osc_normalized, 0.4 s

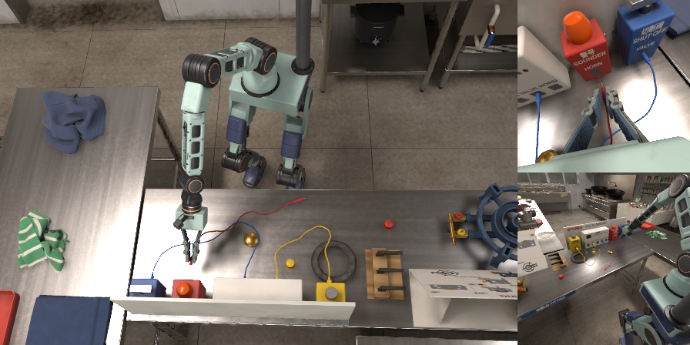R 732 -13 96, 64 10 -76, 17 -99 1, 9. Base. Camera 1092 478 1758, -39 -20 -90, -32 94 -7

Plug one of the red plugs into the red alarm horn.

[0.173, 0.038, -0.143, 0.014, -0.046, 0.161, 1.00, 0.000, 0.000, 0.000]
